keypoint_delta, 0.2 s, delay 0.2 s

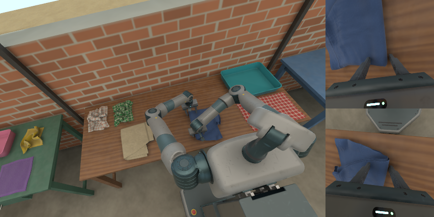R 158 1177 520, 14 97 20, -97 17 -16, 71. L 126 1178 726, 17 99 3, -97 17 -16, 71. Base. Camera 1198, -9 83 56, 99 11 0

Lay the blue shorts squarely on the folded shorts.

R500505499502494501523500505 L499505499524500505502494501 B500500500
